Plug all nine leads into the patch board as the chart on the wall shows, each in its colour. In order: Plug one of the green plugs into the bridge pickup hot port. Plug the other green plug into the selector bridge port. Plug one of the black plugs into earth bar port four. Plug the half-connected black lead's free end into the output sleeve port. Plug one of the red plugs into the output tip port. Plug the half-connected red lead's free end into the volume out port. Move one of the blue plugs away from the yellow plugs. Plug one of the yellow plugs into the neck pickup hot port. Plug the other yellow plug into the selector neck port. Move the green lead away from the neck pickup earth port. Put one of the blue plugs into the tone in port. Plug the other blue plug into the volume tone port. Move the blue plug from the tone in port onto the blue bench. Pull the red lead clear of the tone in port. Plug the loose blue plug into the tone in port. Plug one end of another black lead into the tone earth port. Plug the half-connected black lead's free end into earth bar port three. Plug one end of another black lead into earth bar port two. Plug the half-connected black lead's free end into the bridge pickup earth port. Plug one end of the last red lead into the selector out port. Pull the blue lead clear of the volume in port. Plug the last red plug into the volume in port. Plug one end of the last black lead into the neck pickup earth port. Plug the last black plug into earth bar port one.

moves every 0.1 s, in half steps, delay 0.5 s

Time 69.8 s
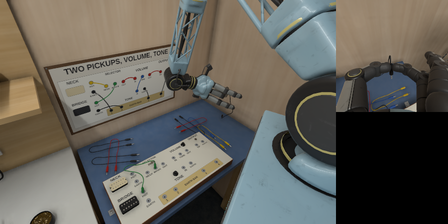C536 R571610436592534519520500402001t500485658i530594677m500510660r470594676e530476402

R491570412499524502500
R492576418499522502500
R494584426499518502500
R496588431499512502500
R495582443e483584516
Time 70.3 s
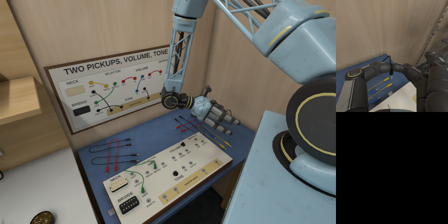C536 R569626411594534500500500400001t500485658i530594677m500510660r470594676e524491408

R497570456
R499542476499502502500
hold
R498500499
Rt500515490i500498500m500476482r500498501
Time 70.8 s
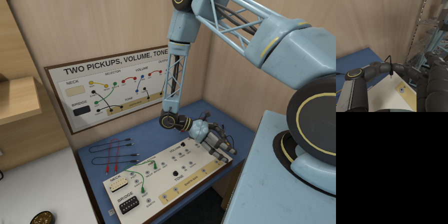C536 R567647390593534487486500401001t500485658i530594677m500510660r470594676e519512413

Rt500511493i500495502m500480487r500494502
R499510497t500508495m500485491r500495502
R500526493i500499500m500486491r500499501
R499528490i500502499r500502499
hold
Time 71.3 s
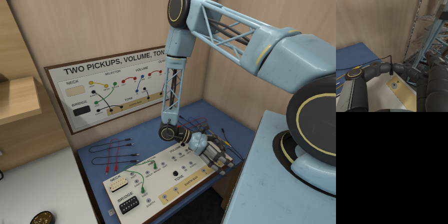C536 R567655386593534486485500401001t500485658i530594677m500510660r470594676e518518413

Ri500503499r500503499
hold
hold
R492510497
R487518494
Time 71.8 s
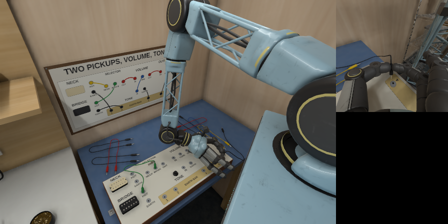C536 R567659384593534485485500401002t500485658i530591677m500510660r470591677e516522414

R492518495
R501514498
R504510498
R501508498
hold
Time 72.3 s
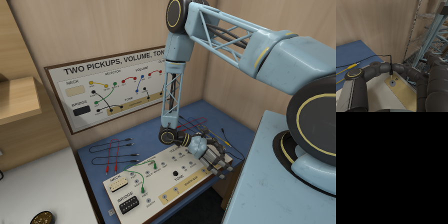C536 R566660384593534485485500401002t500485658i530593677m500510660r470594677e515524413

Rt500510494i500501499m500484490
Rt500512493m500481488
Rt500513491m500479485
Rt500515490i500501500m500476483
R494500501t500517489m500474481
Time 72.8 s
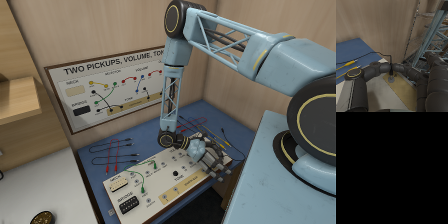C536 R566663383593534486485500401002t500485658i530593677m500510660r470594677e515526413

R492500502t500518487m500471478
R486498500501500506500
R483498501503500511500
R482500503503500518500
R483502504504500524500
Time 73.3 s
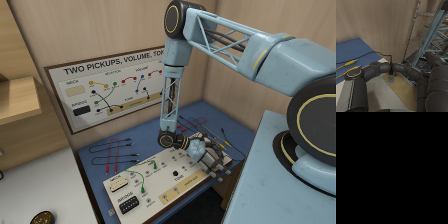C536 R566663383593534486485500401002t500485658i530595676m500510661r470594677e515526413

R485502502505500526500
R490506501504500524500
R493506500501500517500
hold
hold
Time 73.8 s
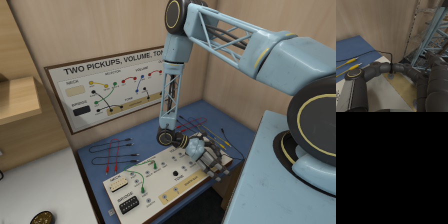C536 R563662383591540486485500401002t500485658i530595676m500510661r470594677e516522413

R488508500
R486512500
R488518500
R491520499
R491520499
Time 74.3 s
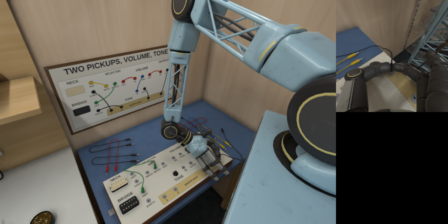C536 R562663384583554487485500401002t500485658i530595676m500511661r470594677e521513414

R494520499e504520505
Re502512504
hold
hold
hold
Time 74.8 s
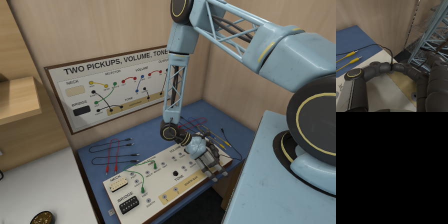C536 R561665384583554487485500401003t500485658i530595676m500511661r470594677e520516414

Rt500515491m500477484r500499500
R494508499t500505497m500491495
R494506499t500499500m500499500r500501500
R496504500m500501500r500501500
Rt500499500
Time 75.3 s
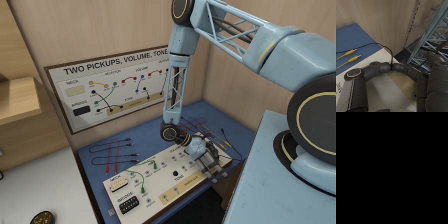C536 R561666384583554487485499401003t500484658i530595676m500511661r470596676e521516415

R497498501t500499500m500502500
R490490501t500497500m500503500
R482476503504506500500t500493499i500510495m500508499r500506497
R476456511502512504500i500517491m500508499r500513493
R479440522502518508500t500497500i500517490m500505499r500520488
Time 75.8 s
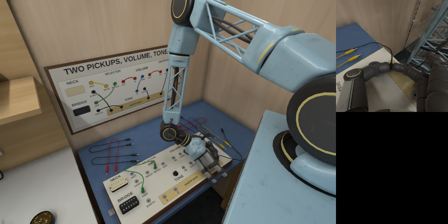C536 R561666383583555487486498401005t500483659i530595676m500511662r470597675e521516415

R492436532504526512500i500516489r500516489
R505442541505532515500t500501500i500514490r500513490
R518458551506534518500i500510492r500509493e611436510
R522476559507534519500i500506495r500506495e616450511
R526490561510534518500
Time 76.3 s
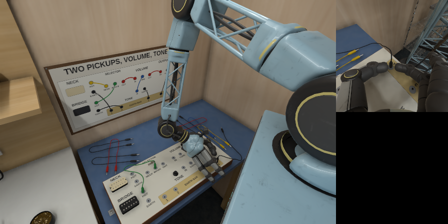C536 R557661384581556485482500402017t500478658i530604672m500518661r470603673e522510414

R526496561510534518500r500501499
R526498561511532516500r500503497
R526500561511532516500
R526500561514534516500
R526498561514534516500
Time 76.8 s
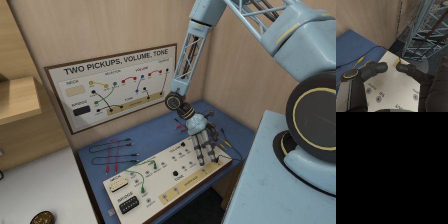C536 R559649397564569467454500411019t500478658i530624658m500520660r470623659e551490416

R527498559515532514500
R527498559515532514500
R525498558516532512500
R525498558517534511500
R523500557520534510500
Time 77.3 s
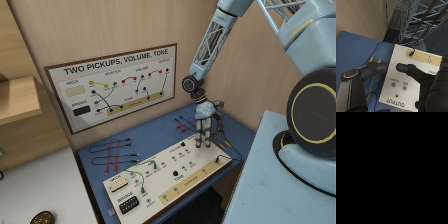C536 R564649411544580459432500427019t500478658i530625657m500520660r470622659e569486416

R525500558520532510500
R523498557518532509500
R523498557519532507500e562502487
R522498559520532505500e566502485
R526500556521532504500e552500485
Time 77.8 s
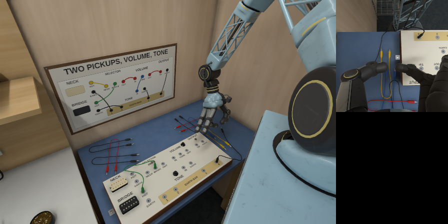C536 R571649428521590461412500453019t500478658i530625657m500520660r470622659e590483413

R524500555521532504500e538500488
R522502556521532504500e540504489
R522508556521532501500e528506494
R523518554522534499500
R515528547520532498500
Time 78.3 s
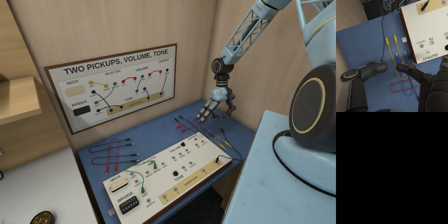C536 R576649444505596473402500481019t500478658i530625657m500520660r470622659e604483410

R512534538518530497500
R509530527515524498500
R508522517511516497500
R503510507506508499500
hold
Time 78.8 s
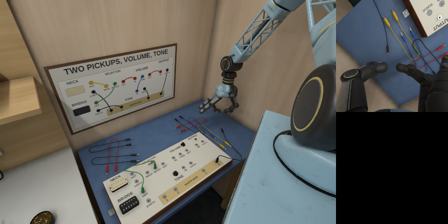C536 R582651459499600490401500511019t500478658i530625657m500520660r470622659e608485410

hold
R501500498
hold
hold
R502514478500490500500
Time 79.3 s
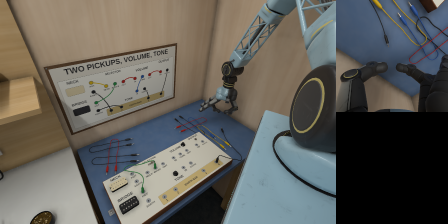C536 R584657464499600500404500527019t500478658i530625657m500520660r470622659e604486412

R504528455500482500500
R505540447501478498500
R503542450501478498500
R502548454500478500500
R504552460500478500500
R505558465500476500500
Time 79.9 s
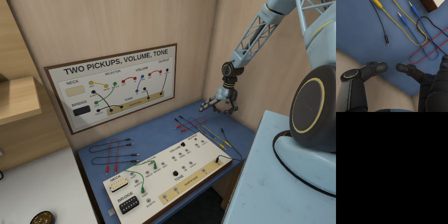C536 R584659461500600499403500522019t500478658i530625657m500520660r470622659e604487412

R500558474500478500500
R501546487500488500500
R500530496500496500500
R501520498
R500514500
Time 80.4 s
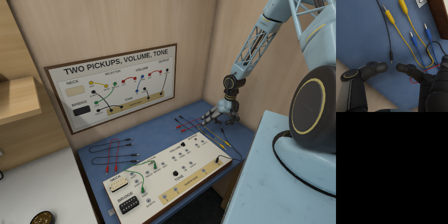C536 R585671449500600500400500502019t500478658i530625657m500520660r470622659e601493416

hold
R500506500
hold
Rt500500501
Rt500501501m500499501r500503497
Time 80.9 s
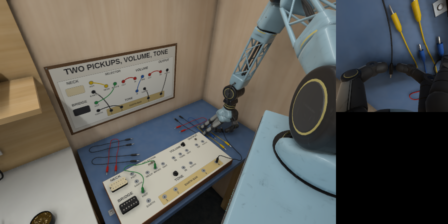C536 R586681447500600500400500494019t500478658i530625657m500520660r470622659e599500418

R499504502t500504501m500496501
R499506502
Rt500504500m500495500r500503497
Rt500503500m500495500
R499508502t500503501
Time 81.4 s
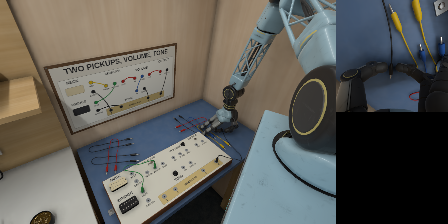C536 R586681447499600500400499494018t500478657i530625656m500520660r470622659e600500418

Rt500503501m500496501
Rt500501500i500499501m500496499r500503497
Rt500501499i500496503m500495498r500502499
Rt500502499i500495504r500501499
Ri500494505m500495498r500499500
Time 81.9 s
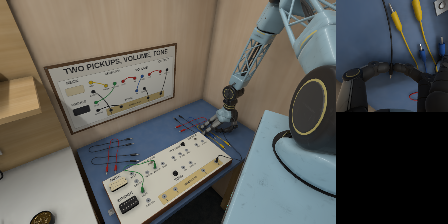C536 R586681447499600500400499494007t500483657i530625656m500513659r470621660e600500419

Rt500503499i500494505m500495498r500497503
Ri500494505m500494498r500494504
R500504500t500504499i500493506m500494497r500494505
R502498501
R503488499t500505498i500493506m500492496r500495504
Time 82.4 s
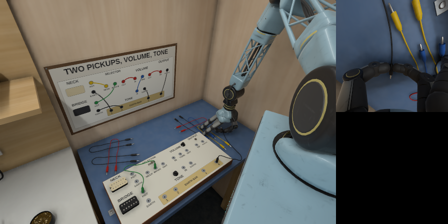C536 R585681447499600500400499494005t500483657i530624657m500511659r470621660e600500419

R503478499t500505498i500492506m500493497
R500470500t500502500m500496499r500498501
R497468501i500498501r500500499
R500478500i500501499r500502499
hold
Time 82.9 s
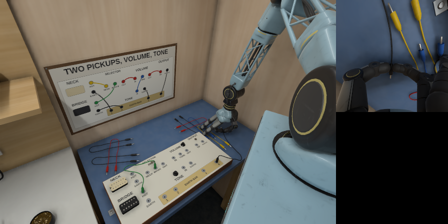C536 R585680447499600500400499494004t500484657i530620661m500511659r470616664e601500418

R500498500t500504499i500502499r500502499
Rr500502498
Rm500495498r500503497
Rt500503498r500501499
R497494498497500501500
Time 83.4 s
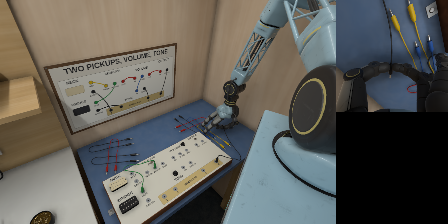C536 R586674447500600500400500494004t500483658i530615664m500511660r470617664e601494416

R493484493493504500500
R486466489484508499500
R477448481474510500500
R468434475466512502500
R461426468462514505500
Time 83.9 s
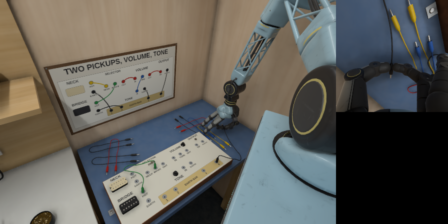C536 R585674447500600500400500494004t500484658i530617663m500511660r470618662e601494416

R454424464459514505500e542502486
R451424462459514505500e551514487
R453428461459514505500e564534488
R455432463460514508500e570550489
R456444461459514510500e564564495
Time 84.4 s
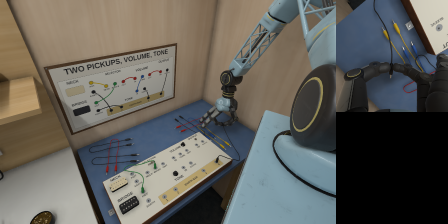C536 R579660441498597477400499504004t500484658i530617663m500511660r470618663e611491412

R454462460459514510500e553576502
R453482461459514510500e542590508
R453500461459514512500e539608510
R454518460459514512500e525612513
R455532458461514513500e512612515
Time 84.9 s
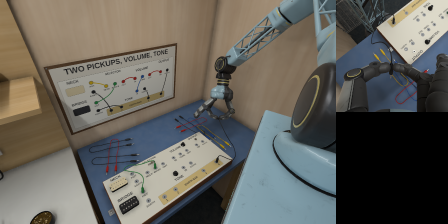C536 R566642431489584447401497516004t500484658i530617663m500511660r470618663e625498408

R458548462463514514500
R463562468463514514500
R474566474467512515500e501632503
R481562481474510512500e512630489
R489550488483508508500e512604484
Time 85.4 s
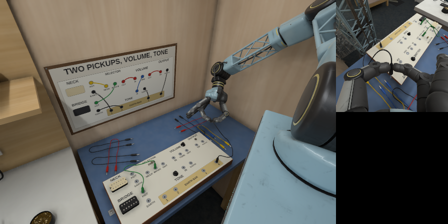C536 R554642420474560424404496529004t500484658i530617663m500511660r470618663e632523411

R496534495e512568484
R498518499e509536489
R498508499500500500500e502514497
hold
hold
